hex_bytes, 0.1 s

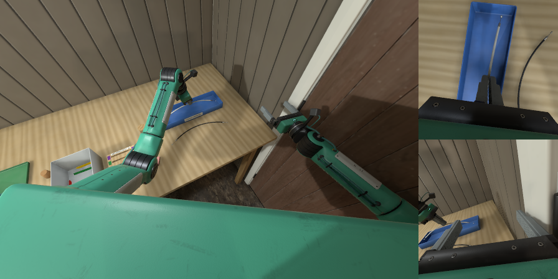R 276 505 484, -37 7 93, 92 13 36, 110. L -105 615 625, 22 93 28, 46 15 -87, 4. Camera 1558, 0 84 54, 100 0 0

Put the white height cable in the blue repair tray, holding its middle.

8008008008008008000007CB8018938027F0805FFF
